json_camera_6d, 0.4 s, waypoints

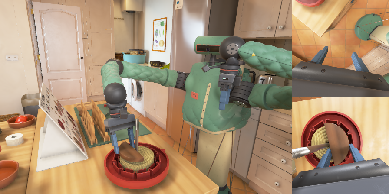R -81 193 683, 17 99 0, -82 14 -56, 56. L 307 26 703, -2 96 28, 53 -23 82, 76. Base. Camera 476, 2 -96 -28
{"right": {"position": [-0.081, 0.193, 0.683], "rotation": [0.551, -0.096, -0.829, -0.816, 0.143, -0.559], "gripper": 0.056}, "left": {"position": [0.307, 0.026, 0.703], "rotation": [-0.849, -0.165, 0.503, 0.528, -0.227, 0.818], "gripper": 0.076}, "base": [0.000, 0.000, 0.000]}

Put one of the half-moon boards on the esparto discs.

{"right": {"position": [-0.078, 0.205, 0.688], "rotation": [0.537, -0.098, -0.838, -0.825, 0.147, -0.546], "gripper": 0.053}, "left": {"position": [0.307, 0.026, 0.704], "rotation": [-0.849, -0.164, 0.503, 0.528, -0.227, 0.818], "gripper": 0.076}, "base": [0.000, 0.000, 0.000]}
